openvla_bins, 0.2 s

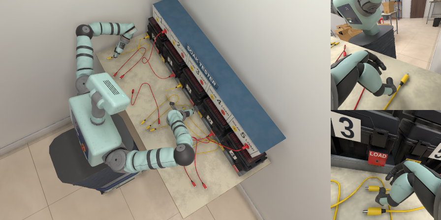R 128 4 1332, -7 -11 99, 99 -9 6, 12, tips 14 22 90, 14 57 91, 5 36 62. L -343 -376 1452, -59 27 76, 6 -92 38, 13, tips 14 -21 91, 14 -57 92, 5 -37 62. Base. Camera 1265, 2 -38 -93

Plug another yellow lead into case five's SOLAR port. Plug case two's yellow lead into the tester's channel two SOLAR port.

126 125 148 128 127 127 40 128 128 128 128 128 128 128 128 128 117 130 138 129 120 109 42 128 128 128 128 128 128 128 128 128 128 128 128
